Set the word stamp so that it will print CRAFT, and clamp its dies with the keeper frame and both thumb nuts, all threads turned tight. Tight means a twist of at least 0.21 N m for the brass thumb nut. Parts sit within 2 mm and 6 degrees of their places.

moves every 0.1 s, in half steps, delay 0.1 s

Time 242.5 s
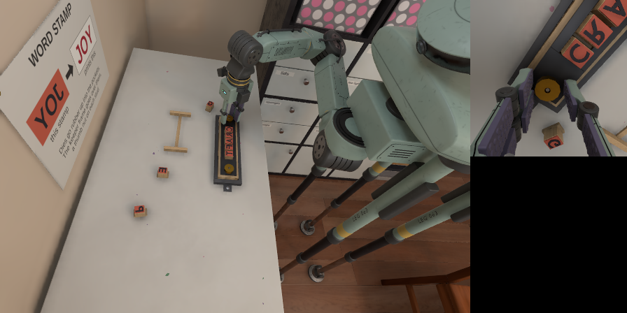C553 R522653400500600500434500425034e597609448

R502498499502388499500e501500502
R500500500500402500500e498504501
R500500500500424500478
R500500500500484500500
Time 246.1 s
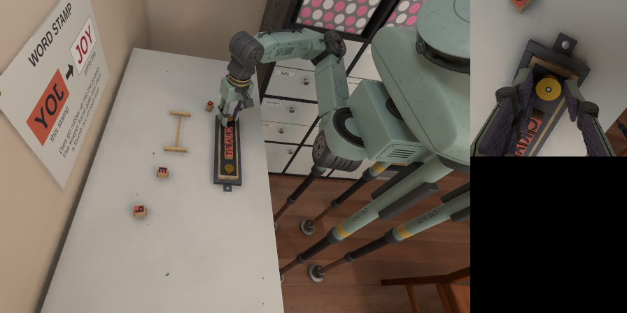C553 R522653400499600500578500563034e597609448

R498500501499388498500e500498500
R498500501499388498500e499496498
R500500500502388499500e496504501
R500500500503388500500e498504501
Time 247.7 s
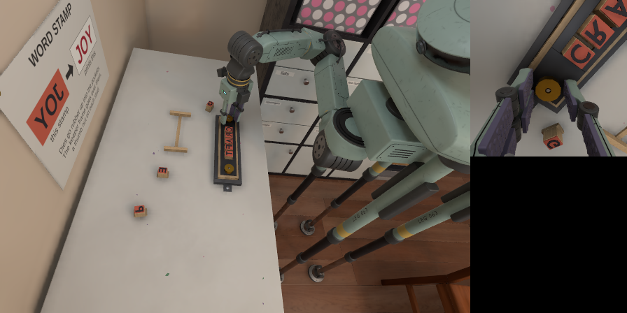C553 R522653400500600500435500424034e596609448

R502500499500390500500e496506501
R500500500502402499500e500496500
R500500500500420500500e500502500
R500500500500452500500
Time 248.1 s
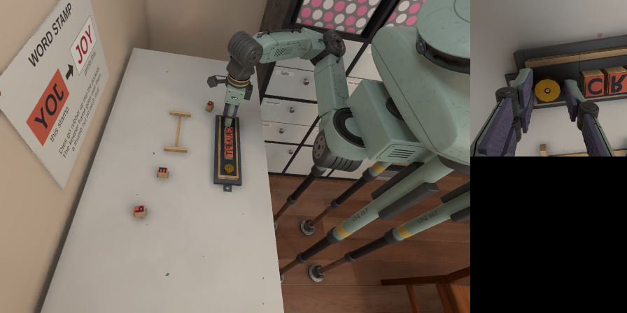C553 R522653400500600500495500400034e596609448

R500500500500482500500
R500500500
hold
R500500500500506500478
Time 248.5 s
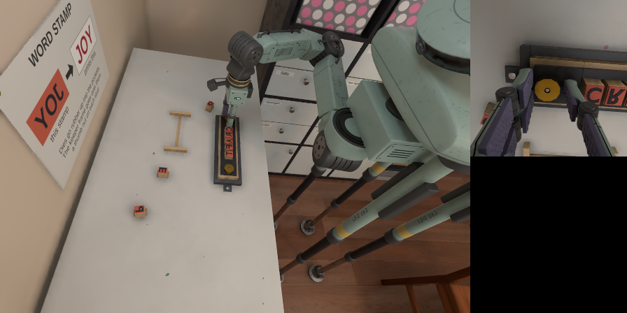C553 R522653400500600500509500400034e596610449

R500500500500534500500
R500500500500566500500e514468492
R500500500500592500500e519452485
R500500500500604500500e519448482
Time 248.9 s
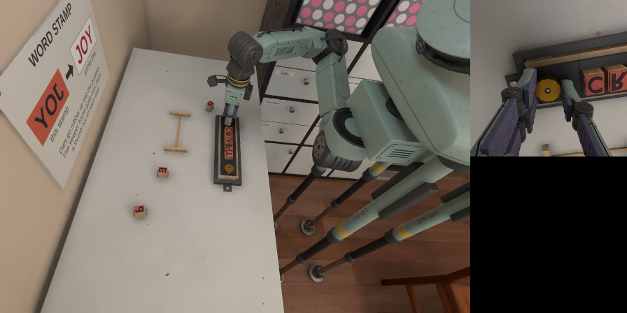C553 R522653400500600500477500403026e597607448

R500500500500612500500e511474491
R500500500500612500500e505490496
R500500500501614502500e503498500
R500500500501612502500e501502502
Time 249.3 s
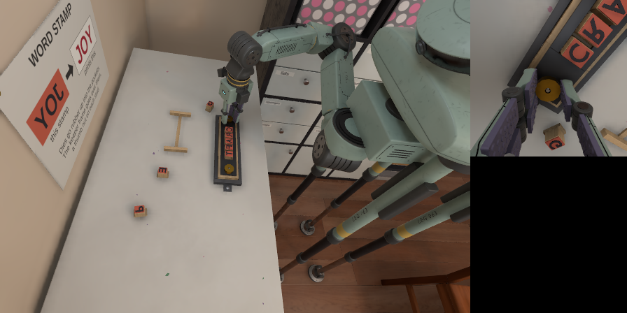C553 R522653400500600500408500461025e599600445

R500500500498610501500e504498499
R498500501498612501500e503500500
R500500500500612500500e503498500
R500500500501612502500e503500500
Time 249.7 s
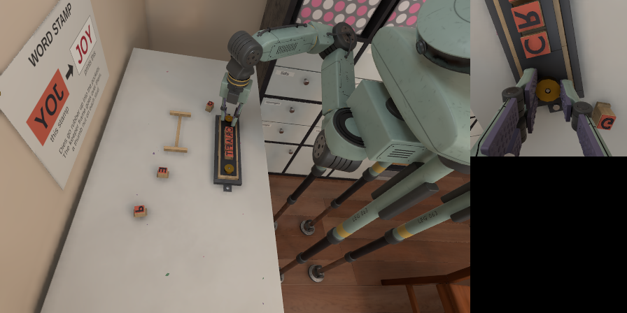C553 R522653400501600500409501541025e600600445

R501498502501612502500e503502500
R500498500501614502500e504496499
R500500500500612500500e500500500
R500500500501608502500e502496499
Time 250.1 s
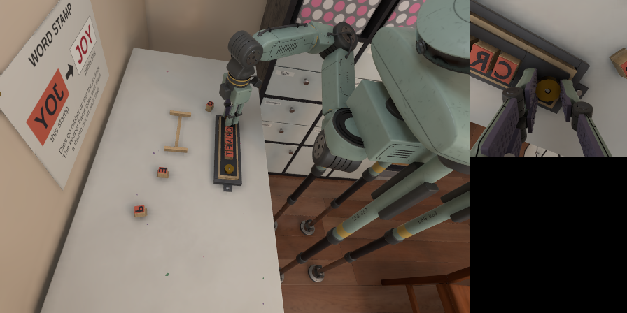C553 R522653400500600500460500592025e600600445

R500500500501600502500e501502502
R500498500501586502500e502498499
R500498500500576500500e497508502
R500498500500568500500
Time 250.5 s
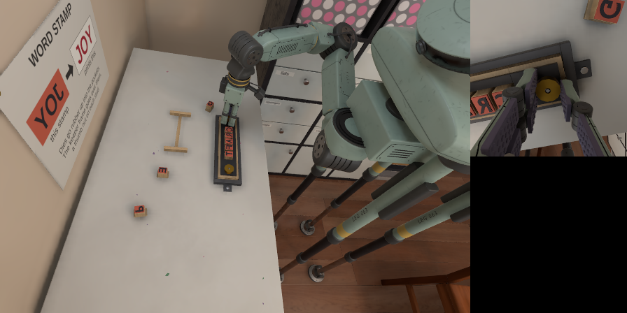C553 R522653400500600500534500594025e600600445

R500500500500560500500
R502498499500552500500e503498500
R500498500501548502500e495514506
R500500500500542500500
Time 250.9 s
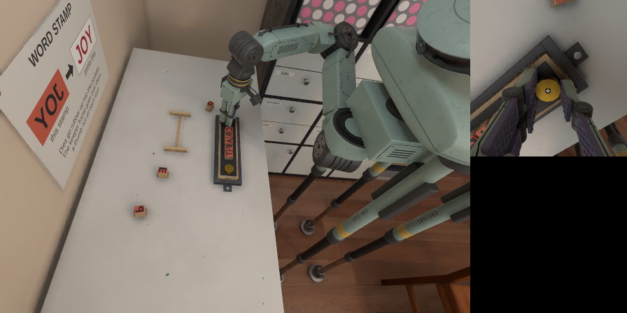C553 R522653400500600500565500576025e601599445

R500500500500542500500
R500498500500540500500e500496497
R500498500500530500500e495512504
R500498500500520500500e495516506
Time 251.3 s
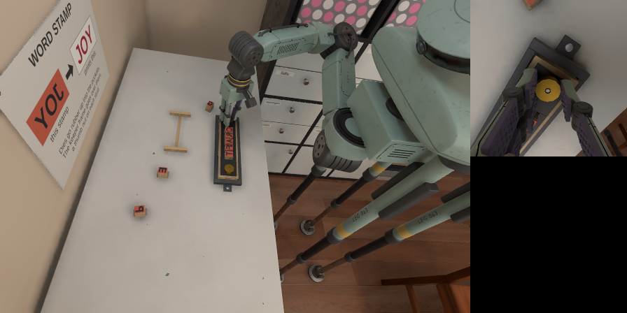C553 R522653400500600500585500552025e600601445

R500500500500492500500e503492498
hold
hold
hold
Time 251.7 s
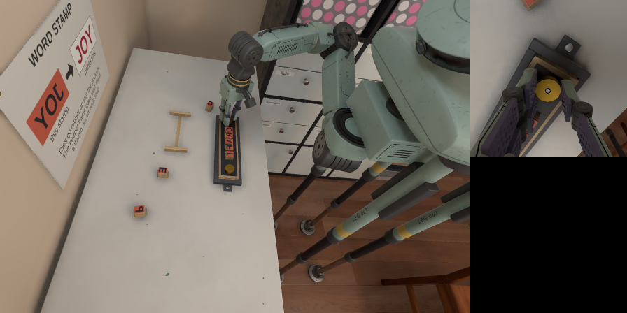C553 R522653400500600500584500555025e600600445

hold
R500500500500510500500
R500500500500520500500
R500500500500518500500
hold
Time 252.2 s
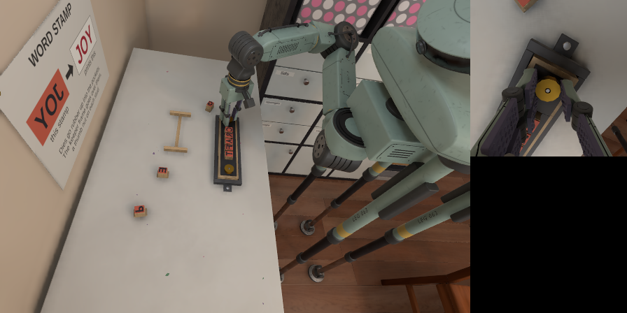C553 R522653400500600500588500547025e601599445

hold
R500500500500502500510
R500500500500502500509
hold
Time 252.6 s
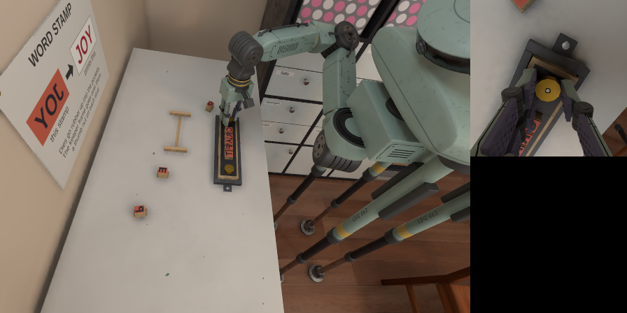C553 R522653400500600500588500547028e601599445

hold
R500496500
R500476500
R502454499500498500540
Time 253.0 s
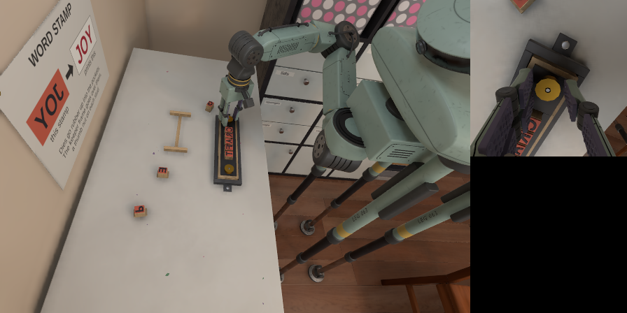C553 R522651400500600500589500546034e601598444

R504450489500490500540e493494498
R508452478500476500540e486502501
R515448458502452499540
R523438442502432499540
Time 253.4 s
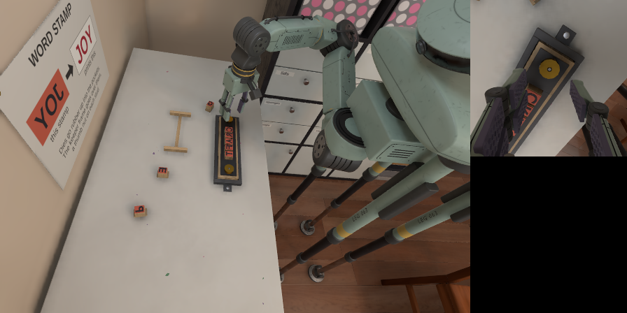C553 R524640396500600500578500562057e598597444

R527434431500420497540
R527434434499422498534e449494494
R520444451499442498500
R512458470499464498500
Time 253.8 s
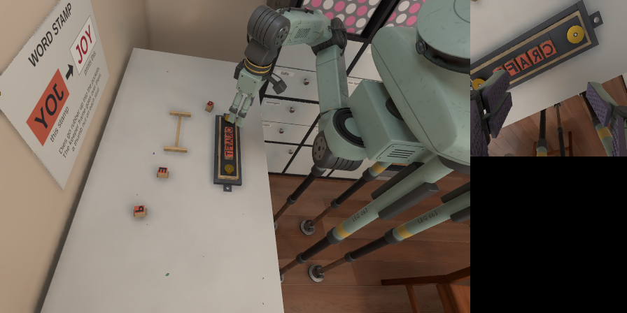C553 R529628384499600500540500592088e591597444

R503476485499482498500
R501492494
hold
hold
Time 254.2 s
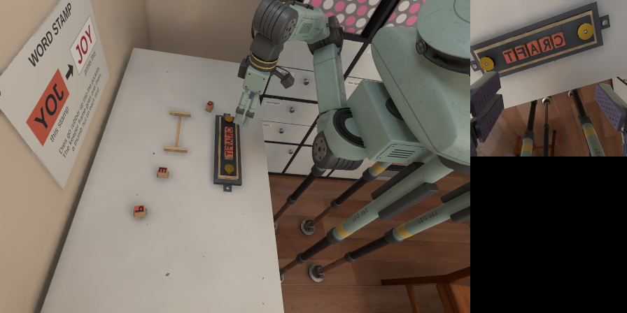C553 R530623381500600500529500596100e587595443

hold
R500500500
hold
hold
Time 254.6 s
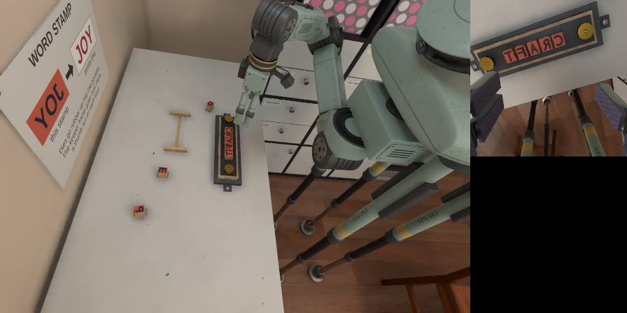C553 R530623381500600500529500596100e587595443

hold
hold
hold
hold
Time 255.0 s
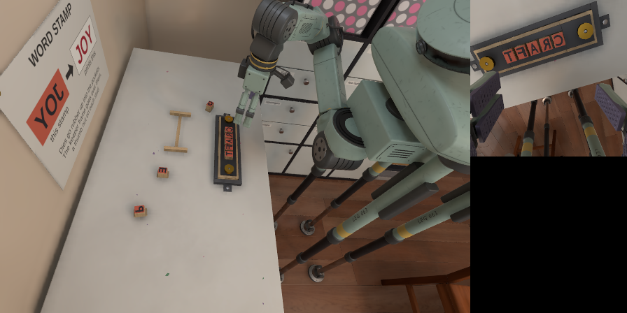C553 R530623381500600500529500596100e587595443

done
